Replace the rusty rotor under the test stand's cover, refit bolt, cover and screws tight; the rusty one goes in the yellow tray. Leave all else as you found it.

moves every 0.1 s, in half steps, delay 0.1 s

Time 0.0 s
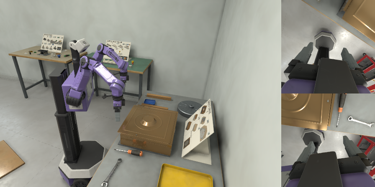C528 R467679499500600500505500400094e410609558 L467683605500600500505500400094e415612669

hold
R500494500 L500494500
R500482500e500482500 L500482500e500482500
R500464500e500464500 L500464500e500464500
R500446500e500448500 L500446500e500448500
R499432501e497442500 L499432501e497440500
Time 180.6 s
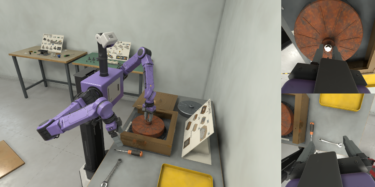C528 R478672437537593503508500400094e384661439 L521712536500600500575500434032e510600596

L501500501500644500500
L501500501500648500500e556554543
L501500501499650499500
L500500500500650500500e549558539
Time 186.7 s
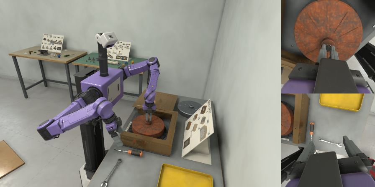C528 R478672437537593502508499400094e384661439 L521712536500600500401500483016e529623612

L500500497500346500500e467444473
L500500497500344500500
L500500497500344500500e459444467
L500500497500346500500
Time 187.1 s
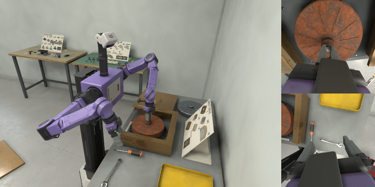C528 R478672437537593502508499400094e384661439 L521712536500600501456500410016e522612606

L499500499500346500500e452446463
L500498500499356499500
L500496500499374499500e453458470
L500494500499406499500
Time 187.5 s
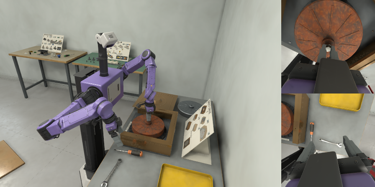C528 R478672437537593502508499400094e384661439 L521712536500600500527501404016e517605602

L500494500500442500500
hold
hold
hold
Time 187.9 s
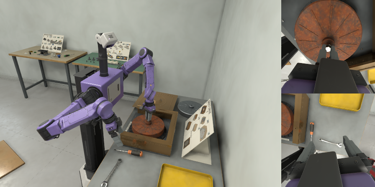C528 R478672437537593503508500400094e384661439 L521711536500600500563500423016e512601599

hold
hold
L500494500
L500486500
L500468500
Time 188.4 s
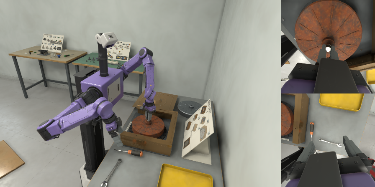C528 R478672437537593503508500400094e384661439 L521711536500600500564500423016e512601599

L500452500
L500444500e489480526
L500444503e490482528
L504456513e493486531
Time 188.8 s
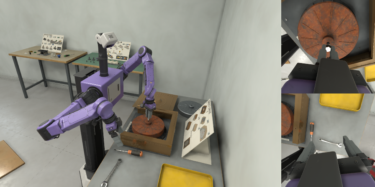C528 R478672437537593503508500400094e384661439 L521705536500600500564500423016e510599602

L507470529e496488537
L515476554e496486558
L523474582e495486580
L532466609e490486610
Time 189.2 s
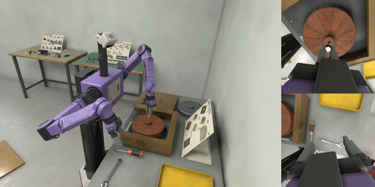C528 R478672437537593503508500400094e384661439 L522699539500600500564500423016e509596608

L537460629e482490631
L541458642e474496643
L540458648e464506647
L540458648e455516647
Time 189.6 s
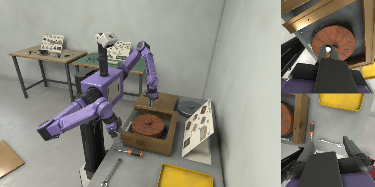C528 R478672437537593503508500400094e384661439 L527693558500600499564499423016e507594627

L540456648e458538652
L539456649e466576664
L539456649e474616670
L540458650e477654662
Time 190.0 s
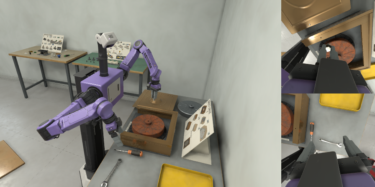C528 R478672437537593503508500400094e384661439 L533686581500600499564499423016e500600652

L543460650e482690644
L545460649e484706613
L543460648e484698577
L542464638
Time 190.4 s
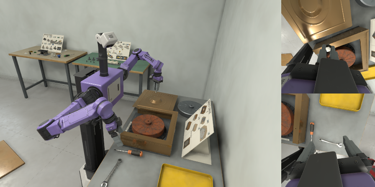C528 R478672437537593503508500400094e384661439 L539679604500600498564499423016e496627677

L539468625
L531474599
Re500500500 L521480573e488540508
L512488543
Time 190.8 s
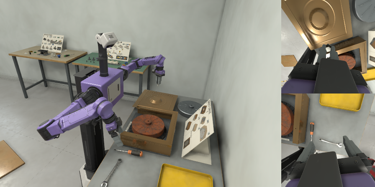C528 R478672437537593503508500400094e384661439 L545673625500600499564499423016e493652683

hold
hold
L501498504
hold
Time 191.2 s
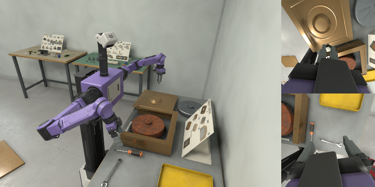C528 R478672437537593503508500400094e384661439 L546672629500600500564500423016e493652683

hold
R501500501 B501500499
B510500501
L500500500 B525500503
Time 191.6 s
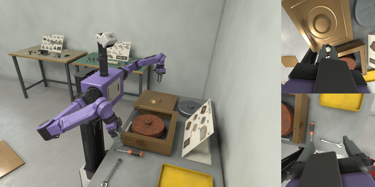C528 R478672437537593502508500400094e384661439 L546672629500600500564500423016e493652683

B539500506
L513506496501500501500 B548500507
B550500507
B543500507
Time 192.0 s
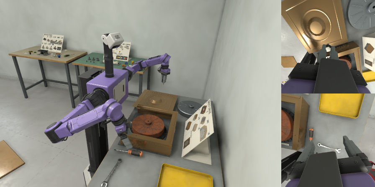C528 R494672433537593503509499400094e399661433 L559672625500600500565500424016e505652679

B529500505
hold
hold
hold
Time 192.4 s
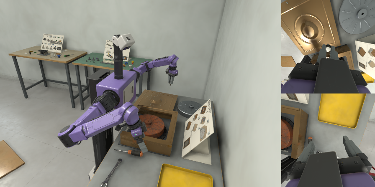C528 R509672429537593504510500401094e414661428 L572673622499600501566501425016e516652675

hold
hold
hold
hold
